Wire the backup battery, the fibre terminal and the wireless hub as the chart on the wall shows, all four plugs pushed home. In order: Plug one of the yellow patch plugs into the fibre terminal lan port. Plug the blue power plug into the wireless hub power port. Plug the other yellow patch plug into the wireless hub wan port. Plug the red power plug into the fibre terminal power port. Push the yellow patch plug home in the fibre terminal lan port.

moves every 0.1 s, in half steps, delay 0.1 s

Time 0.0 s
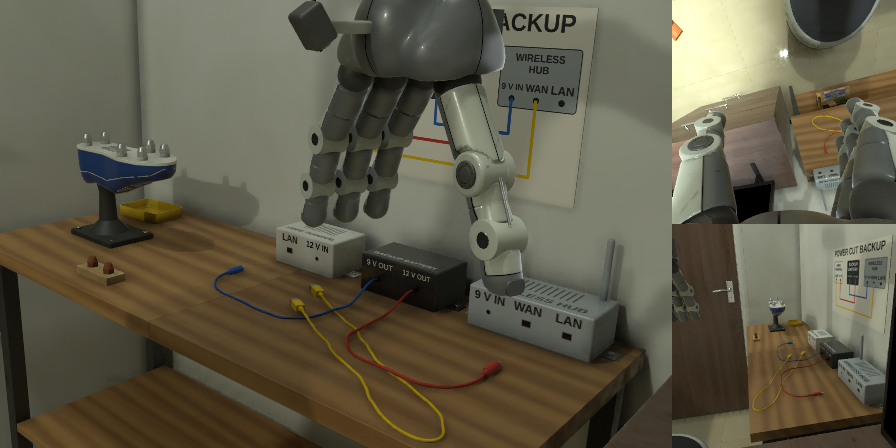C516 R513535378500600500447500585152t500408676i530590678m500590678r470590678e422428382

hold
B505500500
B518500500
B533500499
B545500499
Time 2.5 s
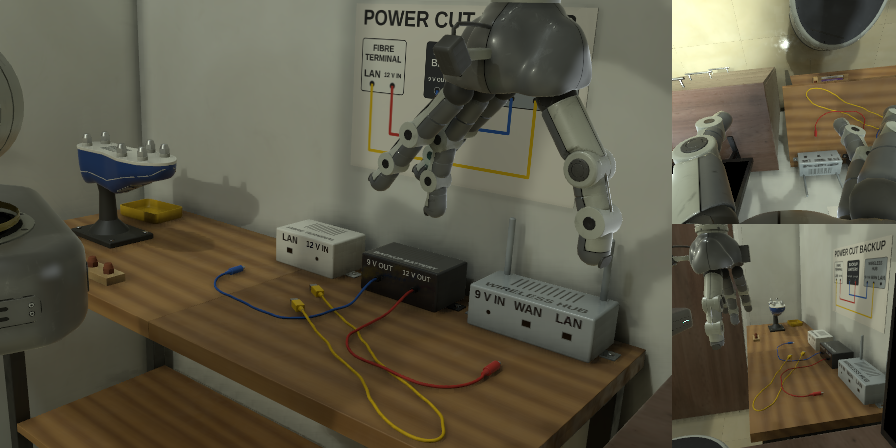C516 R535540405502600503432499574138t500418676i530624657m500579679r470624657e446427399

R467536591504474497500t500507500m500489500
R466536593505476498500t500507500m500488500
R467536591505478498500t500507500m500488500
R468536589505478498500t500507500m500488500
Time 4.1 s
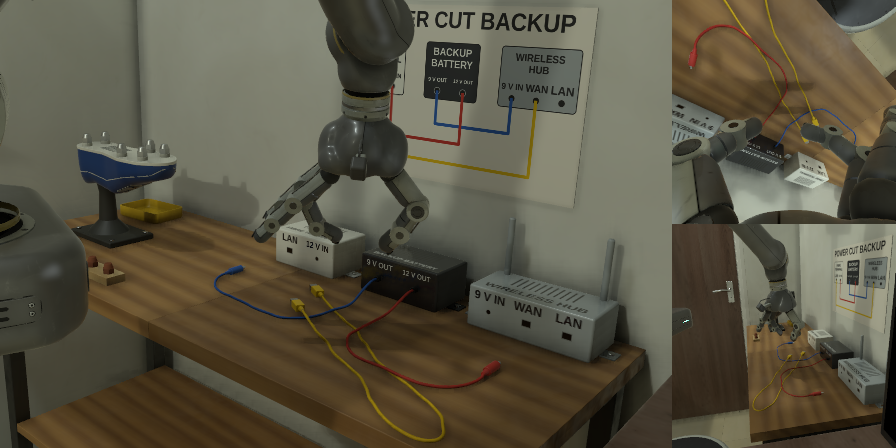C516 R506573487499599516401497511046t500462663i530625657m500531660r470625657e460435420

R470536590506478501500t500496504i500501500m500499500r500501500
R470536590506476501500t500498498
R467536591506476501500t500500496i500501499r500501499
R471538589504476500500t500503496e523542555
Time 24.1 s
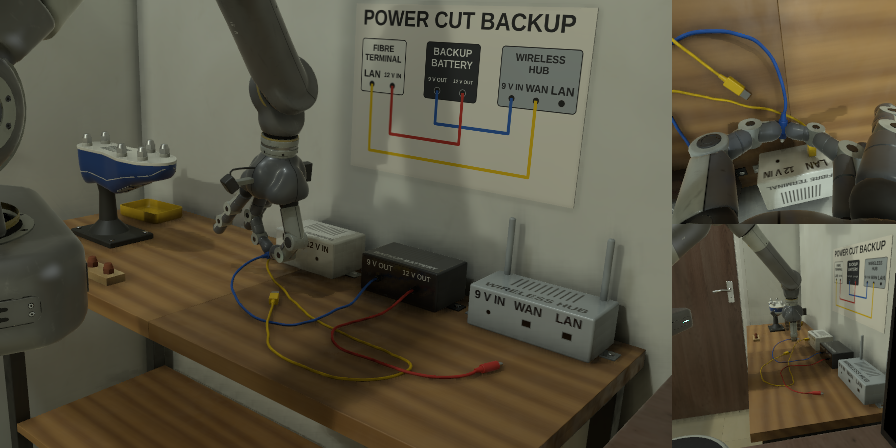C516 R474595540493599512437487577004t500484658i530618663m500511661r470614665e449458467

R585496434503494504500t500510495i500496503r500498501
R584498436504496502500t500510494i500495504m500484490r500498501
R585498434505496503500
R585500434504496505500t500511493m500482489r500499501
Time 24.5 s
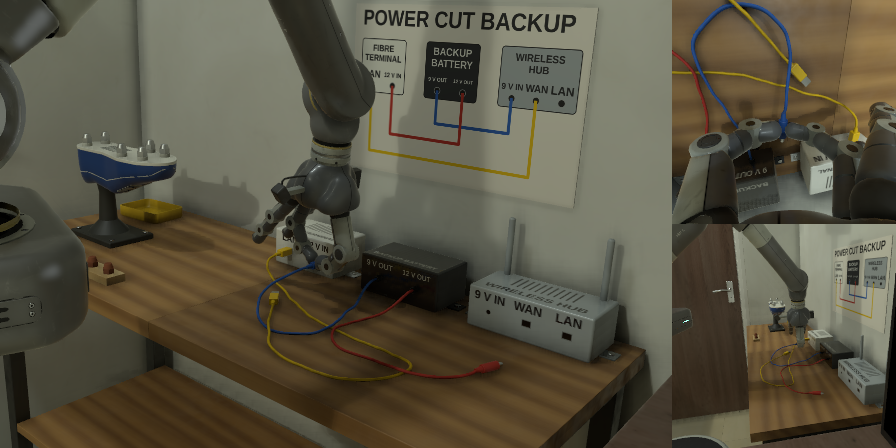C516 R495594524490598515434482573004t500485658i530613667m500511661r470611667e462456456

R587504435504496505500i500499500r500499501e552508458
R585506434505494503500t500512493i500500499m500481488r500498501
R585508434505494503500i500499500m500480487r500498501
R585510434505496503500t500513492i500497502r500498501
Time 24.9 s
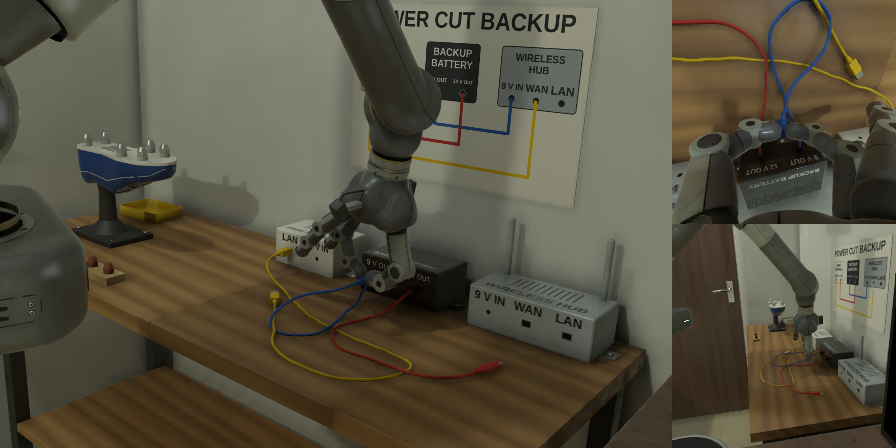C516 R514594509486597519432477569004t500485658i530610668m500511661r470609669e474457446

R584512436505496503500
R584514436505496503500i500497502m500478486r500498501
R586516442505494503500t500514491m500478485
R586518449504494505500
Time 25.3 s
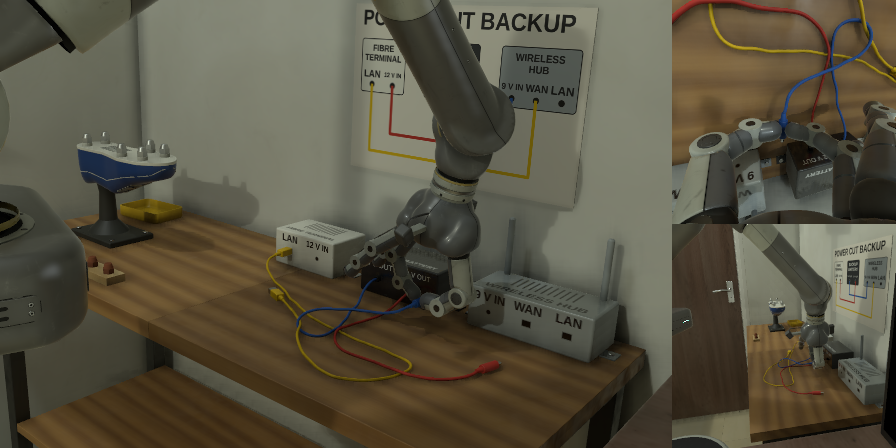C516 R533597495483596522430473566004t500485659i530607670m500511661r470607670e486463435

R573520466503496504500t500515490i500498501m500477484r500498501
R555520486504496502500m500476483e527542496
R528512499
Rt500516489i500498501m500475482r500498501
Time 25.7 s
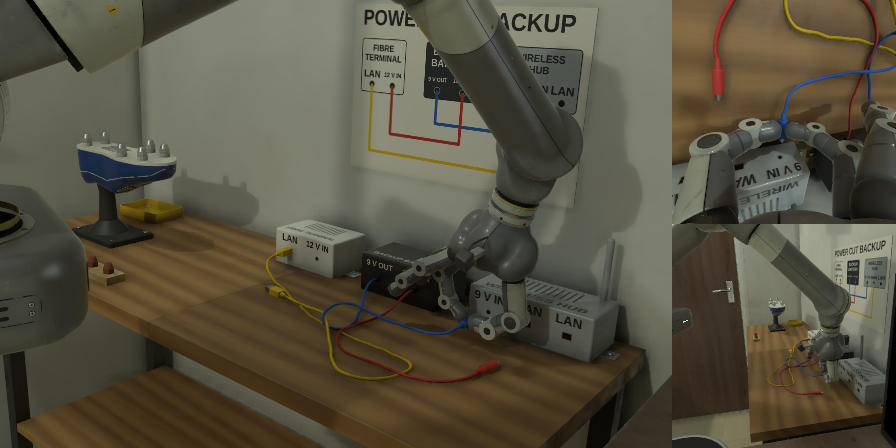C516 R548601489480595524428469562004t500485659i530606671m500511661r470605670e496474430

R500498500
Rt500517489i500497502m500473481r500498502
hold
Rt500518488i500503498m500472480r500503499
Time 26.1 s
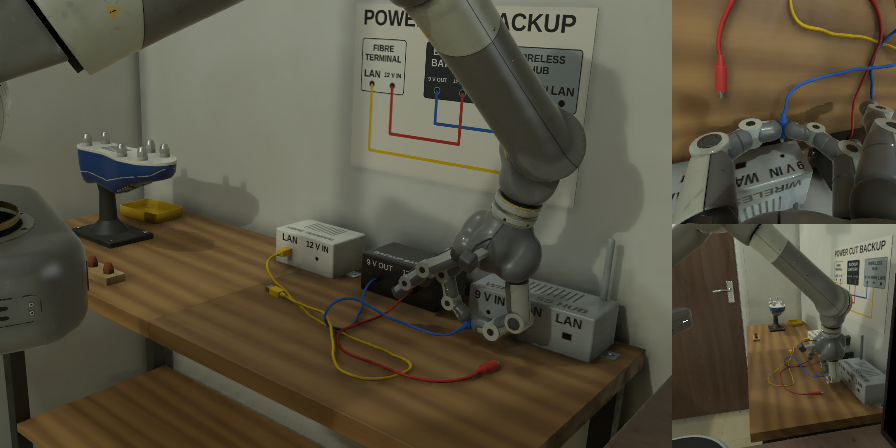C516 R548601489480595524428469562003t500485659i530603672m500511661r470604672e496474431

Ri500517488r500517488
Ri500520486r500520486
Rr500517486
Ri500509492
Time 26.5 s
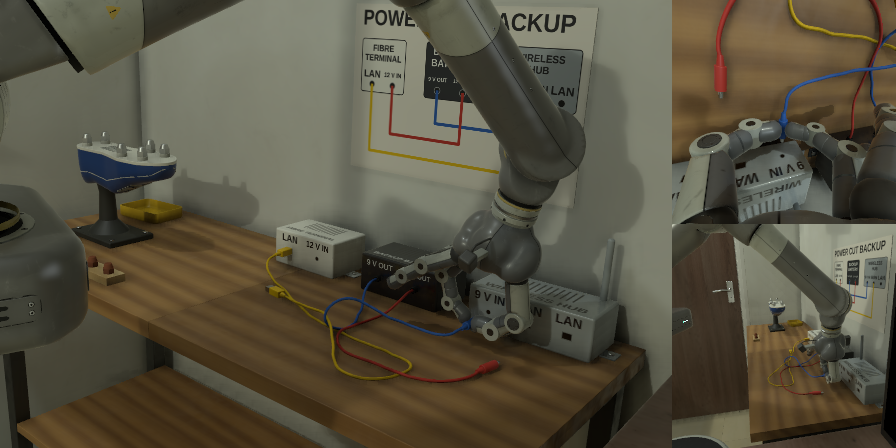C516 R548601489480595524428469562003t500485659i530617663m500511661r470618663e496474431

hold
hold
hold
hold
hold
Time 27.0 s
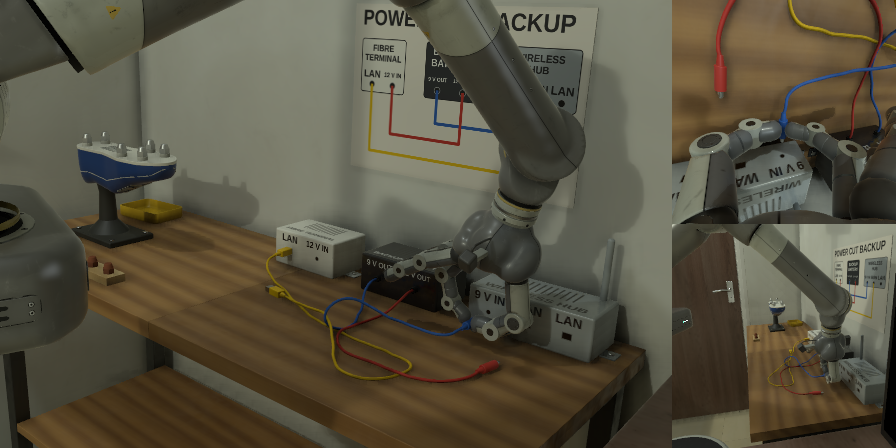C516 R548601489480595524428469562003t500485659i530626655m500511661r470626655e496474431

R506500510499502502500
R513498518496502503500
R514500521496502503500
R513498518
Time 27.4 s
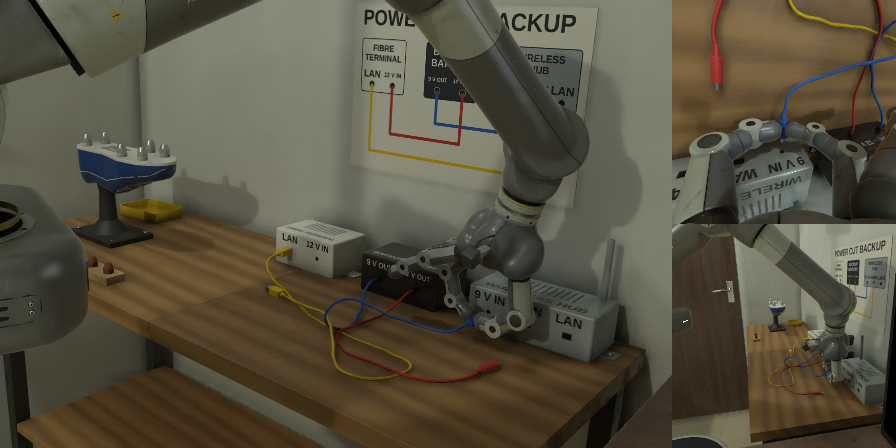C516 R550601492479595523429469563003t500485659i530626655m500511661r470626655e497476433

R511500513
R510500510500500500500
R509500509
R509500509
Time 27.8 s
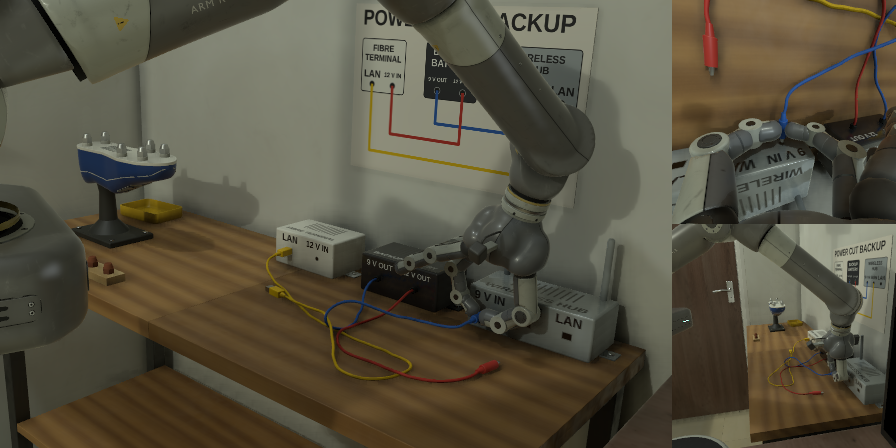C516 R552601495478595522430469564003t500485659i530626655m500511661r470626655e497480435

R509498509
R510498510
R513498514
R516498517
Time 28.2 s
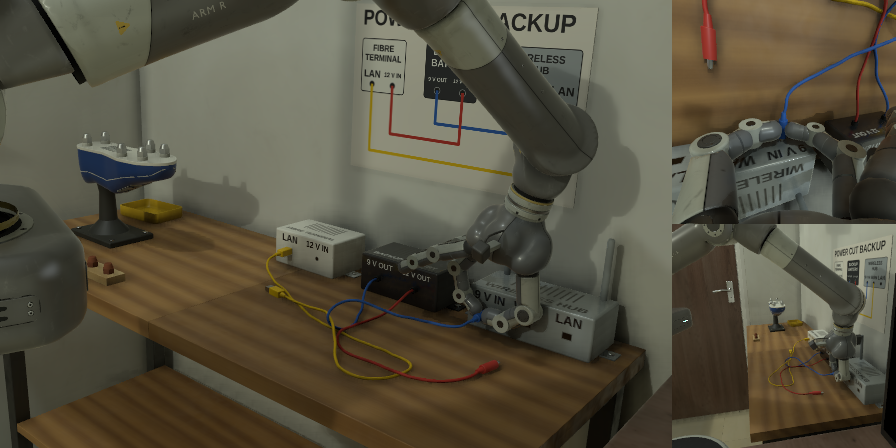C516 R553601496478595522430469564003t500485659i530626655m500511661r470626655e498482436

R516498517
R512500516
hold
hold
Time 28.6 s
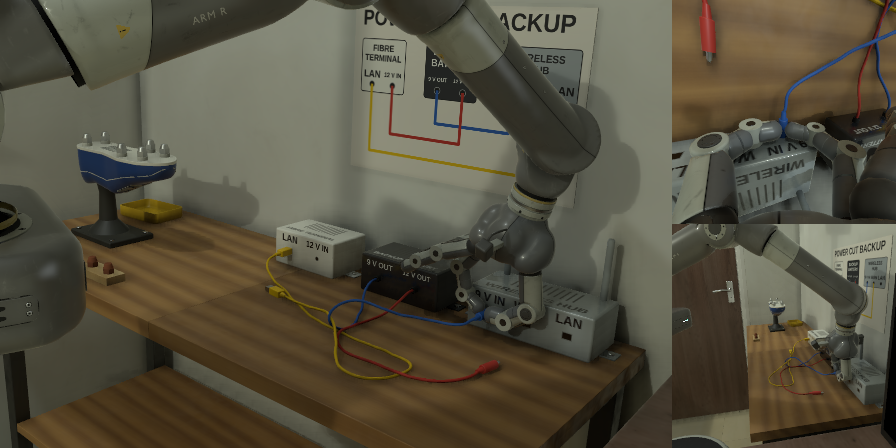C516 R554601497478595522430469564003t500485659i530626655m500511661r470626655e498484437

R507500508
R503500504
R499500502
R496500498
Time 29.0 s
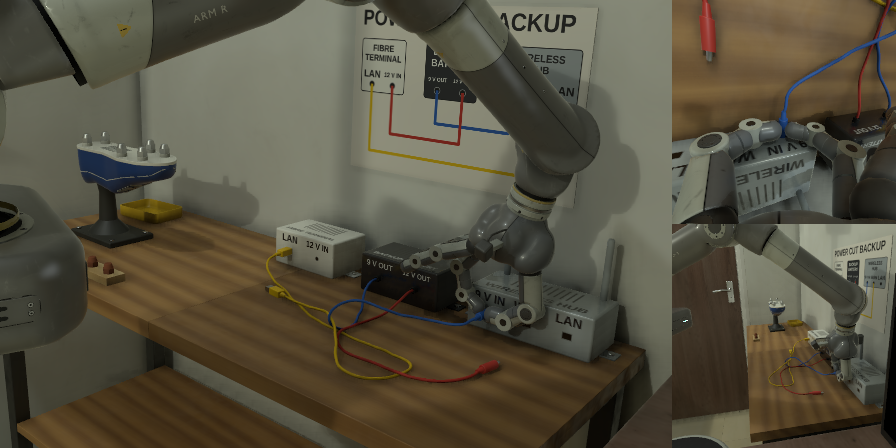C516 R554601497479595522430469564003t500485659i530626655m500511661r470626655e498483436

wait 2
Rt500514491m500478485
Rt500505497m500492496
Rt500499500m500501500
Rt500498500m500502500
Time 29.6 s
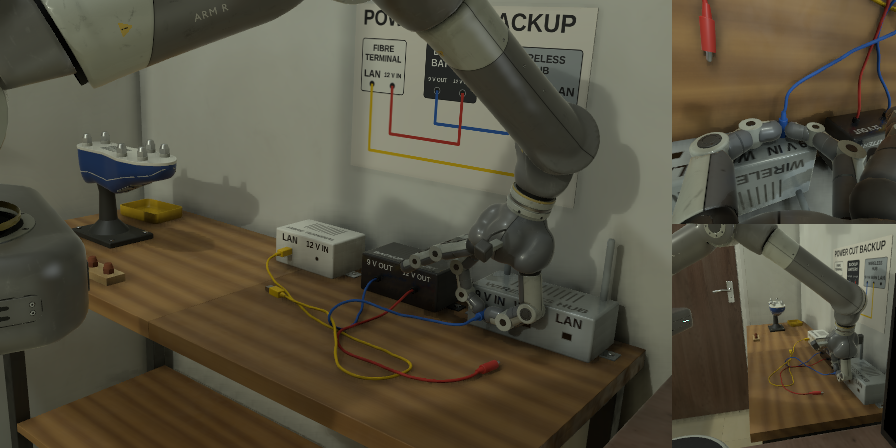C516 R554601497479595522430469564003t500485659i530626655m500511661r470626655e498483436

Rt500496500m500504500
Rt500495500m500505500
Rt500488501i500499501m500511500r500499501
Rt500492499m500509499
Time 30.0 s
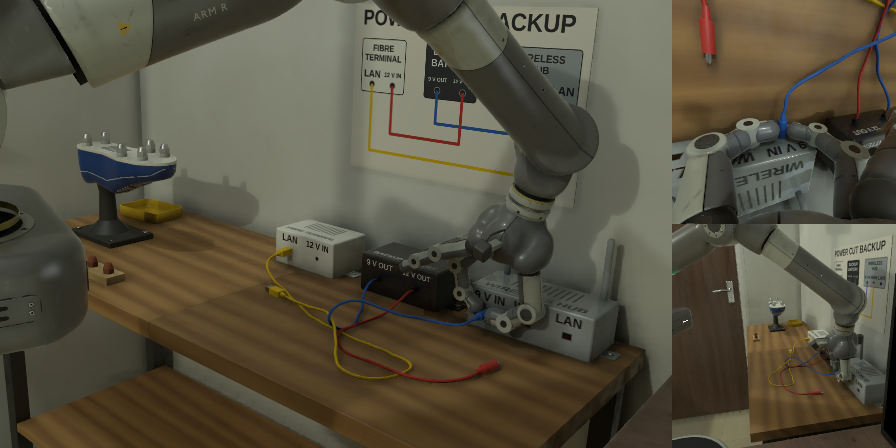C516 R554601497479595522430469564010t500481659i530626655m500515661r470626655e498483436

Rt500495499
Rt500499499i500500501r500499501
hold
Ri500499501r500500501
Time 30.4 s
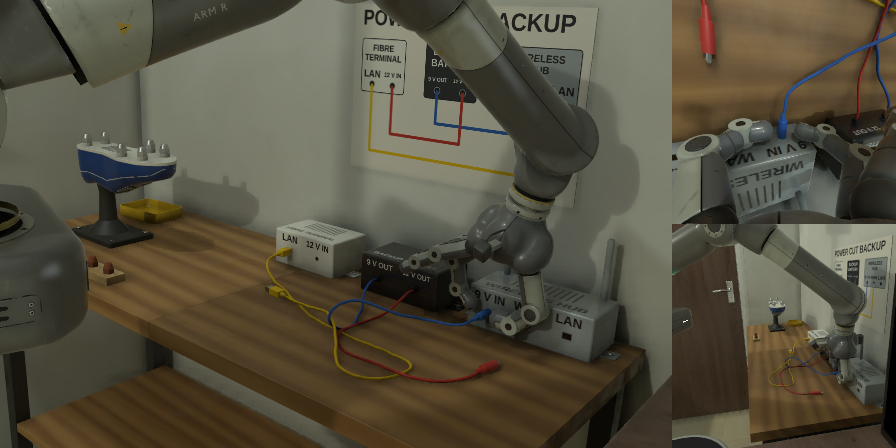C516 R554601497479595522430469564026t500474658i530626656m500523660r470625656e498483436

hold
hold
hold
R498480495498516499500
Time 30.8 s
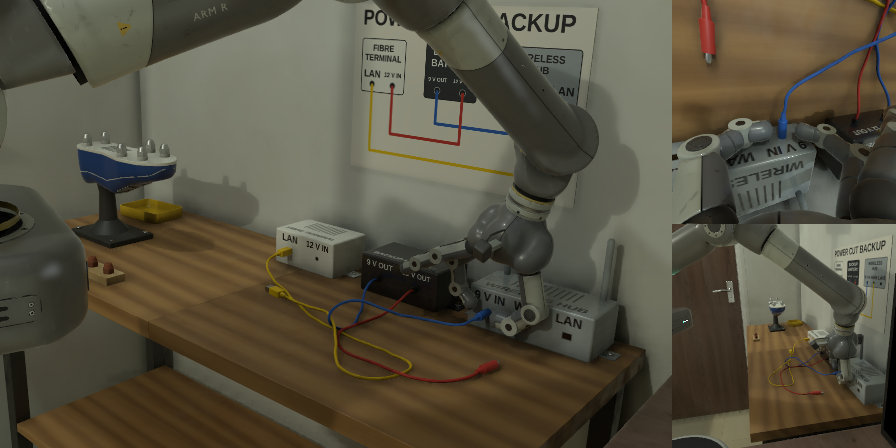C516 R554601496479595522430469564027t500474658i530624657m500524660r470625656e498483436

R494464490498530499500
R486462492499534497500
R480474499497536496500
R475480505497536496500
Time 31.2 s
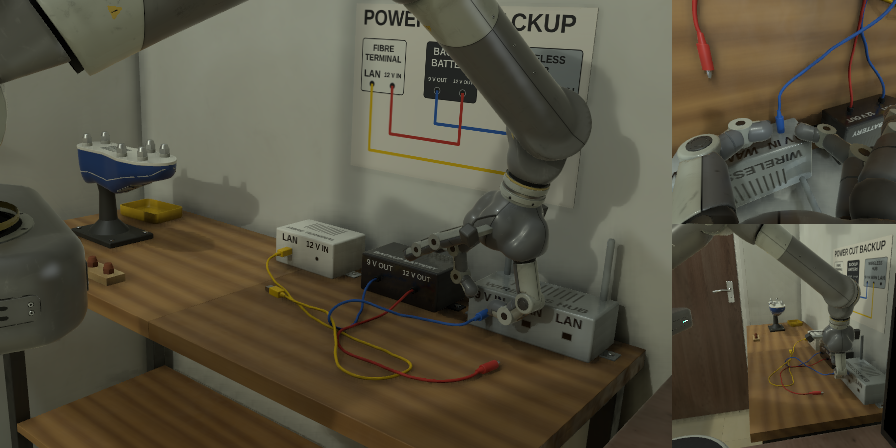C516 R552595495484595525442470576027t500474658i530625657m500524660r470625657e494474435

R470484505498536499500
R468490505498536499500
R466494509496534498500
R463494510496534498500
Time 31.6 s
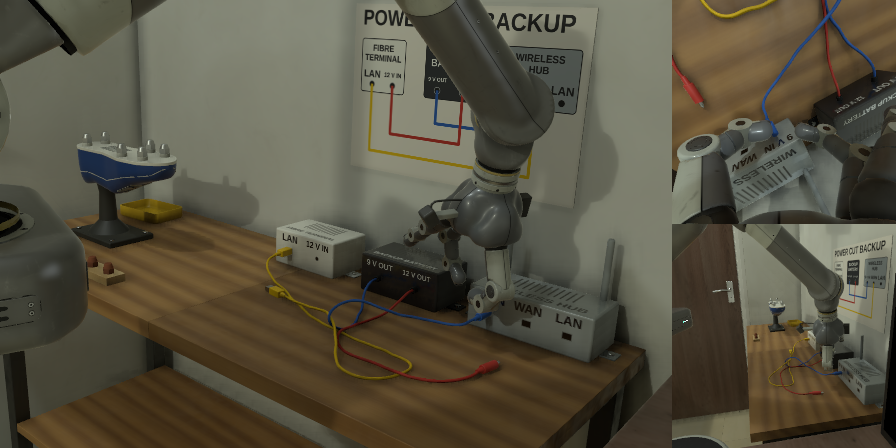C516 R546592496493596527466472590027t500474658i530625657m500524660r470625657e486463436

R462494511496536498500
R460498510496536498500
R459500512496534498500
R459498512496534498500
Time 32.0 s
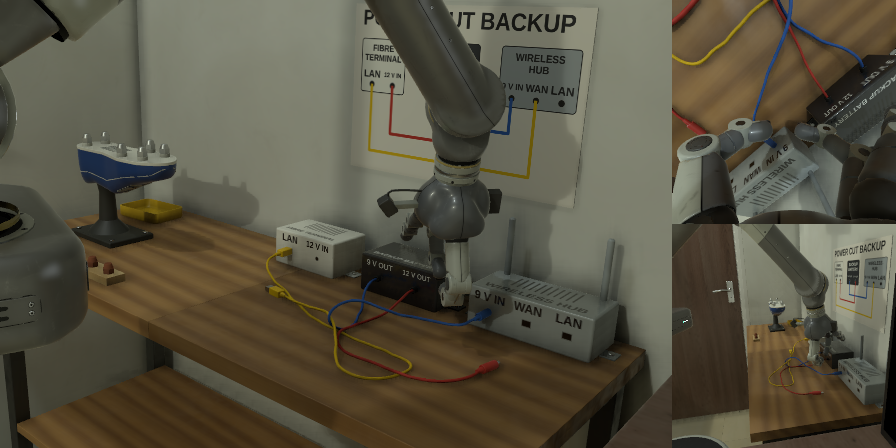C516 R538591499502597525492475596027t500474658i530625657m500524660r470625657e477456441

R459498512496536498500e444482540
R458500514496536500500
R457498516496534500500
R459498512496534500500
